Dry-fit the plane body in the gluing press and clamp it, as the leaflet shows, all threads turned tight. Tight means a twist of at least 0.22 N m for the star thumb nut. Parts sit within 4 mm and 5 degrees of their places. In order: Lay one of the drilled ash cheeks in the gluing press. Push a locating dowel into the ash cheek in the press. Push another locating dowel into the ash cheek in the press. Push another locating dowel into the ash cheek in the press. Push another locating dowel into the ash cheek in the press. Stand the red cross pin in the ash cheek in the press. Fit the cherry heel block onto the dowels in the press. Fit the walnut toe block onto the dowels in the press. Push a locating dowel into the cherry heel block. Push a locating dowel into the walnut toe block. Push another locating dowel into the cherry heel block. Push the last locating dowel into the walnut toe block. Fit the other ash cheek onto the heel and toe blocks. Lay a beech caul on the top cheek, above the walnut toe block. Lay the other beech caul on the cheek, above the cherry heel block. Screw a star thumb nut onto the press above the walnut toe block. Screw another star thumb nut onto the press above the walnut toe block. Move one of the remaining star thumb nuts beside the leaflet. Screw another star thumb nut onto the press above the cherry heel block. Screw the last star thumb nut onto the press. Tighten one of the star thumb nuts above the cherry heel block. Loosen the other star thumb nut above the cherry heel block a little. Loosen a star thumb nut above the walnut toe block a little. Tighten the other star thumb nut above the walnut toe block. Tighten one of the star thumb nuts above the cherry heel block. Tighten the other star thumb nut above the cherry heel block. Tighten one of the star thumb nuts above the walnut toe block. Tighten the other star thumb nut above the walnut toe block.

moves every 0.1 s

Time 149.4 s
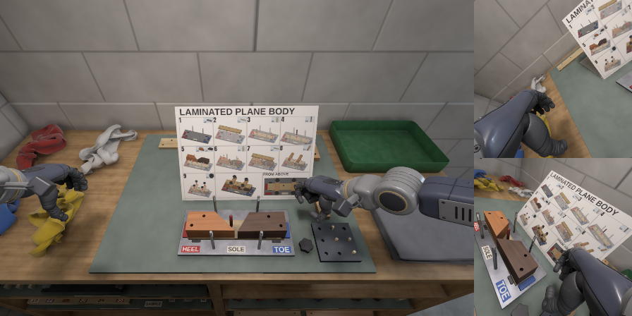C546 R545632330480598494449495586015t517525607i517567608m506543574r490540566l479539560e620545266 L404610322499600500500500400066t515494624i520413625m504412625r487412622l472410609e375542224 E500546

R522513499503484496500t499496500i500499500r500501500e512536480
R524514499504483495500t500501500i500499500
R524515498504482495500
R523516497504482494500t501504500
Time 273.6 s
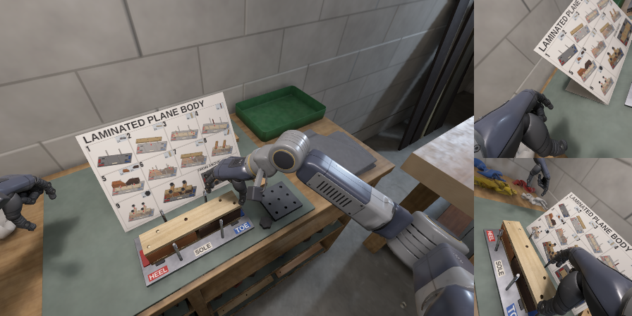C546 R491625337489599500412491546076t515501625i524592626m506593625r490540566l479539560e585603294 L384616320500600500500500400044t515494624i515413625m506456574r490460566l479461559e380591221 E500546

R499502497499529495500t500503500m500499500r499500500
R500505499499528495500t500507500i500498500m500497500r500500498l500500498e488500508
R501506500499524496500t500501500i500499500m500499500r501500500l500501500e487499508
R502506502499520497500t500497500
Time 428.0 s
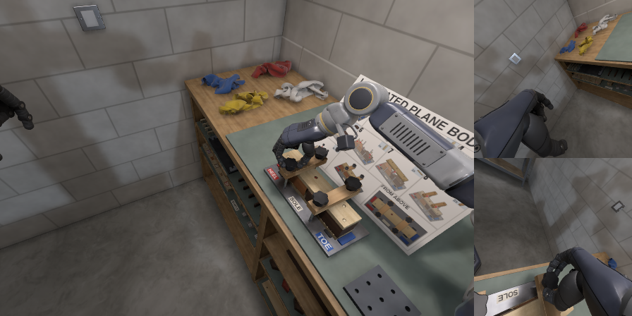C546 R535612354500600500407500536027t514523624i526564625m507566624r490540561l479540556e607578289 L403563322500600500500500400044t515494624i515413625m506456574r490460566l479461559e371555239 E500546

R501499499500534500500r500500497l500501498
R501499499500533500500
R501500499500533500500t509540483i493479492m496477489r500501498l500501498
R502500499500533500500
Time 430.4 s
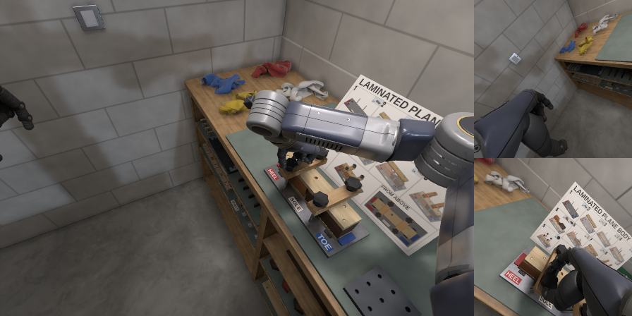C546 R535613354500600501587499549027t517523624i525563626m509566625r490543556l478542551e583559309 L403563322500600500500500400044t515494624i515413625m506456574r490460566l479461559e371555239 E500546

hold
hold
hold
hold
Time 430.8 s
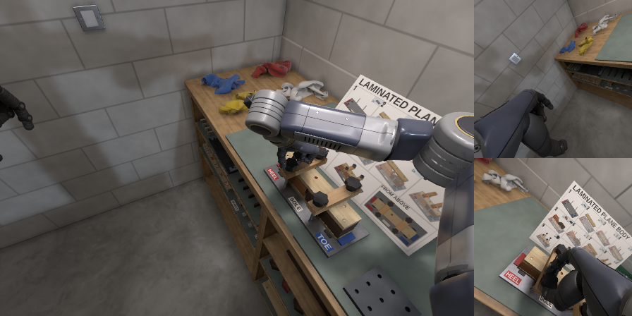C546 R535613354500600501588499547026t517523624i525563626m509566625r490543556l478542551e582559310 L403563322500600500500500400044t515494624i515413625m506456574r490460566l479461559e371555239 E500546

hold
hold
hold
hold
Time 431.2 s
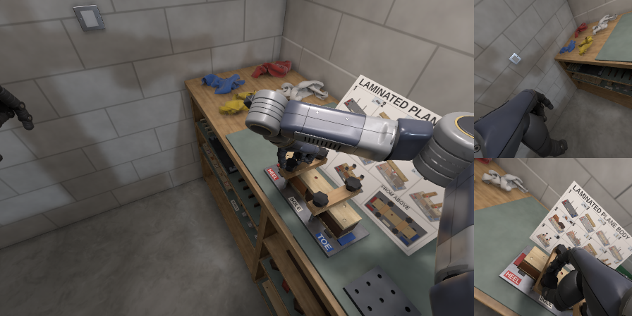C546 R535613354500600501588499547026t517523624i525563626m509566625r490543556l478542551e582559310 L403563322500600500500500400044t515494624i515413625m506456574r490460566l479461559e371555239 E500546

hold
hold
hold
hold
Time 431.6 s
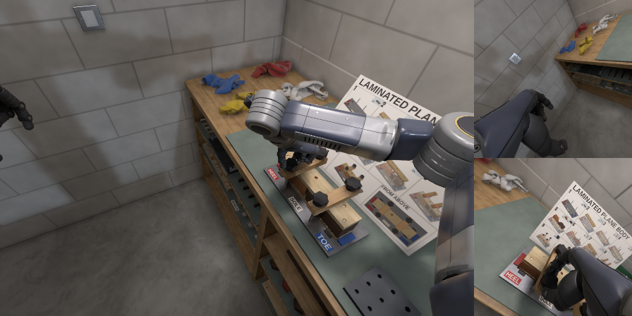C546 R535613354500600501588499547026t517523624i525563626m509566625r490543556l478542551e582559310 L403563322500600500500500400044t515494624i515413625m506456574r490460566l479461559e371555239 E500546

hold
hold
hold
R500500504499494501500t505536486i496479492e501490499
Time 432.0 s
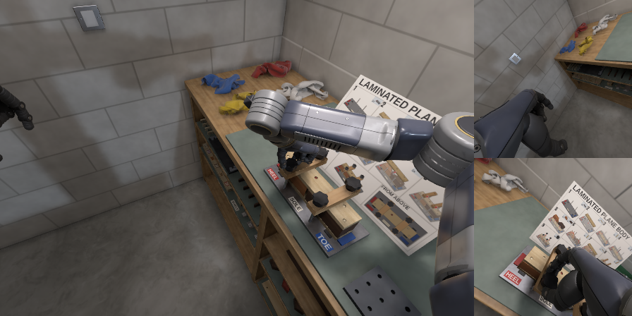C546 R535613354500600501588499547026t517523624i525563626m509566625r490543556l478542551e582559310 L403563322500600500500500400044t515494624i515413625m506456574r490460566l479461559e371555239 E500546

R502502511499488501500t502517496i498490497m498490496e504483497
R502502519500481501500t500501500i500502500m500501500e508487495
R504502526501475501500t502501500i500506501m501504501e514494492
R511503527500469500500t501501499i501509502m501506501e525502486
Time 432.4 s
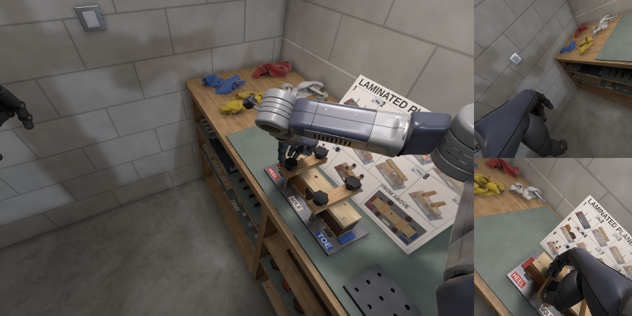C546 R536613362500600500573500569030t518519624i525562625m509565624r490543556l478542551e587554308 L403563323500600501500501400044t515494624i515413625m506456574r490460566l479461559e371555240 E500546

R517502520499463500500t500499499i500507500m501506500
R517500504500460500500t497495499i500512500m500510500r500499502l500499501
R512499489501460500500t495492500i499513500m499510500r500498506l500500503
R500500478500460501500t493489501m498508501r500499504l500499504e534503469
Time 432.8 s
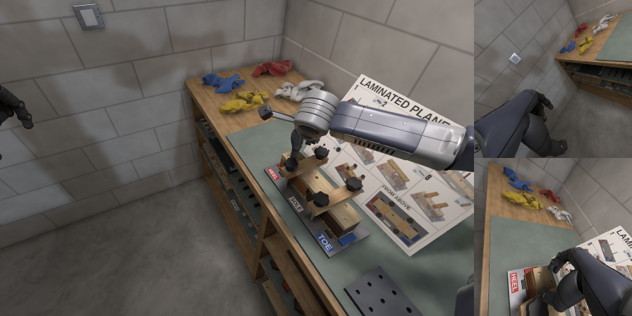C546 R541613365501600500525500597038t519522623i524575626m509576625r490542558l478541552e602555296 L403562322500600500500500400044t515494624i515413625m506456574r490460566l479461559e371555238 E500546

R486501473499459501500t493486501r500497504l501497504e525504475
R473500478500459501500t498487501m498501500r500498504l501498505e513506486
R466500488500460500500e501508499
R467499500500461500500t502500501r500500502e494509507
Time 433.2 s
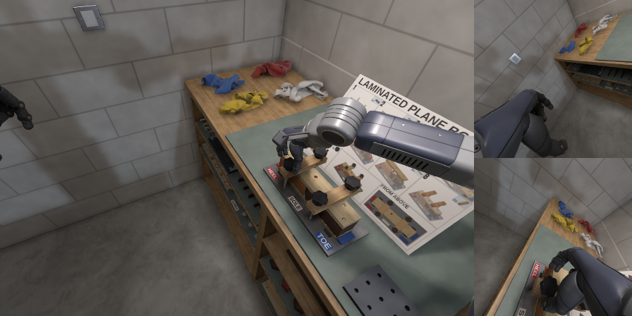C546 R532613357501600499466501594057t512507624i524579626m506579625r490540564l479539558e608557291 L403562322500600501500501400044t515494624i515413625m506456574r490460566l479461559e371555240 E500546

R473499509500461501500t503506500r500500502l500500501
R486499514501463501500t504511500
R498499515501464501500t500514500r500501501
R511500510501463500500t493512499
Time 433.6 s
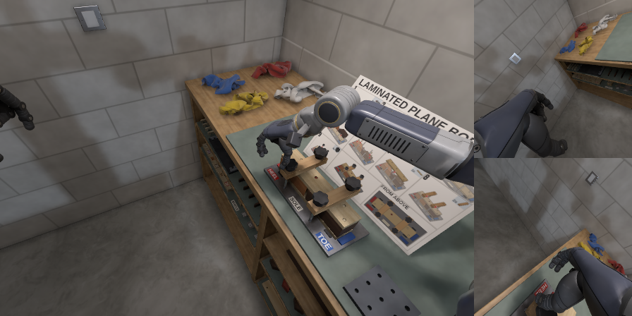C546 R524613362500600500421500561050t525514624i524579626m506579625r490540566l478539559e604565296 L403563322500600500500500400044t515494624i515413625m506456574r490460566l479461559e371555240 E500546

R522501500500461500500t489506499
R525502486500460500500t486497500e498513500
R524503474500461500500t486487502e500508499
R520503478500474500500t489476504
